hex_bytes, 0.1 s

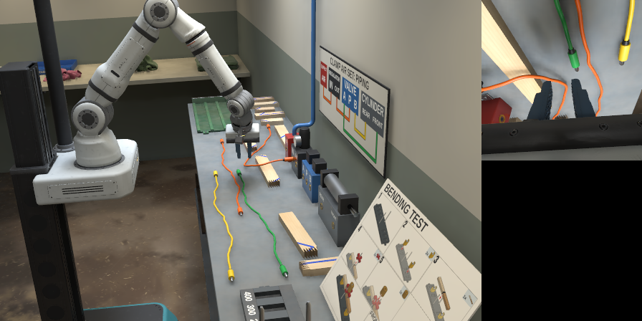R -17 675 1798, 2 92 39, -100 0 4, 25. Base. Camera 755, -2 36 93, 100 4 0

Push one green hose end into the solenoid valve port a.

82484A8517CF7F576CC56800800800
